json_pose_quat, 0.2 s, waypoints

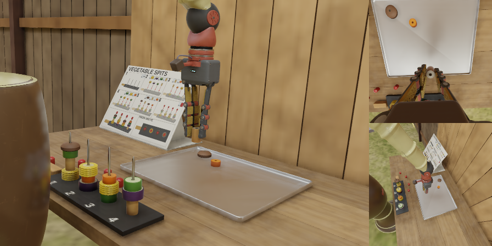R 568 -122 158, 1 0 -100, -1 -100 0, 23. Base. Camera -137 -728 372, 72 66 -21, 69 -73 5
{"arm": {"position": [0.568, -0.122, 0.158], "rotation": [0.002, 1.000, -0.007, 0.004], "gripper": 0.023}, "base": [0.000, 0.000, 0.000]}

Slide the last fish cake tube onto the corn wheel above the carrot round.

{"arm": {"position": [0.520, -0.095, 0.168], "rotation": [-0.001, 1.000, -0.007, -0.001], "gripper": 0.013}}
